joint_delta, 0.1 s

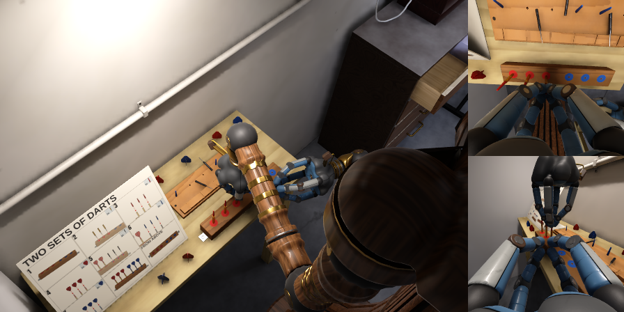R joints -53 -23 36 73 127 -62 5, 443 -77 110, 42 91 -2, 64 -31 -71, 15, tips 0 -17 179, 17 0 179, 0 17 179, -17 0 179. L joints -52 4 29 98 -2 -102 161, 519 36 126, 0 1 -100, 74 -67 -1, 0, tips 0 8 179, 8 -1 180, -1 -10 180, -10 0 179. Torso joints 712. Base. Camera 46 575 1431, 37 -40 -84, -70 -71 3

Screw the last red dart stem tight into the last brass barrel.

R500500501500500500500501i500500500m500500500r500500500 L508499490496500504377500t497488493i485500491m501518489r517499489 B500500500
